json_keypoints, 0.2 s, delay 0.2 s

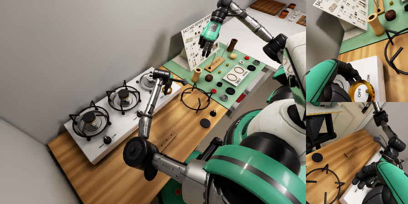R 422 -306 313, 0 0 -100, -26 97 0, 41, tips 15 19 125, 24 75 126, 7 75 126, -10 41 66, -21 39 59. L 484 -86 141, -1 0 -100, -46 89 0, 50, tips 15 -13 124, 24 -78 125, 6 -78 125, -10 -42 56, -22 -42 51. Base. Camera 152 379 790, 40 -43 -81, -71 -71 2
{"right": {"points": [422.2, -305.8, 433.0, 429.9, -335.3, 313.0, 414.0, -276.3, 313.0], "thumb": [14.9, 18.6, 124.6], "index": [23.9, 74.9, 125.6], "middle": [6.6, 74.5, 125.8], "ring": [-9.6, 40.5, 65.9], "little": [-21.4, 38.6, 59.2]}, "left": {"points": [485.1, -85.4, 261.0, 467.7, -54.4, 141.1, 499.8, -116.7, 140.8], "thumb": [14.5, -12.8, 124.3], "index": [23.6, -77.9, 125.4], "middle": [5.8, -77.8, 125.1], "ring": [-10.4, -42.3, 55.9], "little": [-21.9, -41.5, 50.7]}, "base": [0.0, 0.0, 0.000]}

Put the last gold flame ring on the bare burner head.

{"right": {"points": [422.0, -305.8, 433.0, 429.8, -335.3, 313.0, 413.8, -276.1, 313.0], "thumb": [14.9, 19.0, 124.5], "index": [23.9, 74.1, 125.6], "middle": [6.6, 74.6, 125.8], "ring": [-9.6, 40.5, 66.0], "little": [-21.1, 38.6, 58.5]}, "left": {"points": [576.5, -95.1, 283.2, 558.6, -74.9, 163.0, 595.2, -116.2, 163.3], "thumb": [16.1, -33.1, 121.4], "index": [22.6, -67.5, 124.1], "middle": [5.9, -68.3, 122.8], "ring": [-10.6, -42.5, 55.7], "little": [-21.5, -41.5, 50.7]}, "base": [0.0, 0.1, 0.000]}
